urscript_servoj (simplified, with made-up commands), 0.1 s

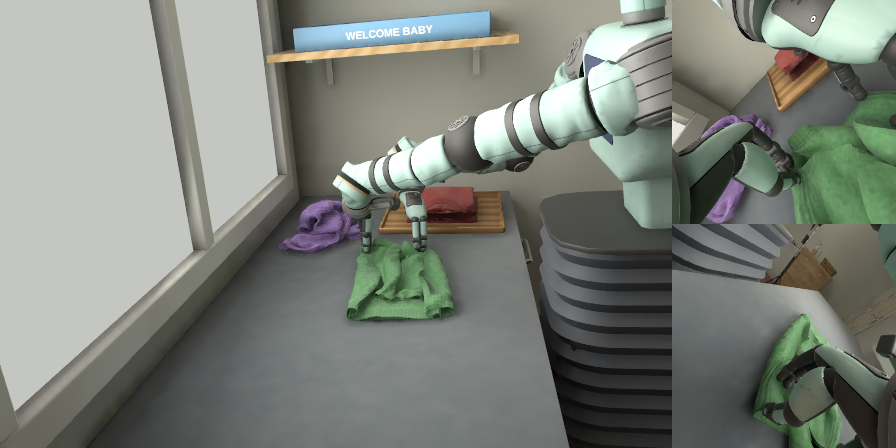R joints 30 35 -25 97 107 -101 -31, 424 -153 804, 0 0 -100, -13 99 0, 30, tips 12 18 104, 18 60 105, 3 60 105. L joints 80 -11 -60 11 112 -56 -45, 543 -157 798, 0 0 -100, -18 98 0, 0, tips 11 -27 104, 17 -39 104, 6 -40 105. Torso joints 251. Base. Camera 323 1092 1290, 21 -92 -32, -98 -19 -9
right: servoj([0.5302, 0.6188, -0.4377, 1.6938, 1.8590, -1.7715, -0.5333])
right: rq_move(160)
right: set_thumb([0.012, 0.018, 0.104])
right: set_index([0.018, 0.060, 0.105])
right: set_middle([0.003, 0.060, 0.105])
left: servoj([1.4049, -0.2001, -1.0412, 0.1941, 1.9537, -0.9838, -0.7768])
left: rq_move(255)
left: set_thumb([0.011, -0.027, 0.104])
left: set_index([0.017, -0.039, 0.104])
left: set_middle([0.006, -0.040, 0.105])
set_torso([0.251])
set_base([0.000, 0.000, 0.0000])

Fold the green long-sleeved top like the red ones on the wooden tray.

right: servoj([0.5202, 0.6034, -0.4391, 1.6682, 1.8360, -1.7578, -0.5660])
right: rq_move(159)
right: set_thumb([0.012, 0.017, 0.104])
right: set_index([0.017, 0.061, 0.105])
right: set_middle([0.002, 0.060, 0.104])
left: servoj([1.4041, -0.1996, -1.0417, 0.1946, 1.9541, -0.9830, -0.7776])
left: set_thumb([0.015, -0.049, 0.096])
left: set_index([0.016, -0.027, 0.098])
left: set_middle([0.004, -0.034, 0.101])
set_base([0.000, 0.000, 0.0003])
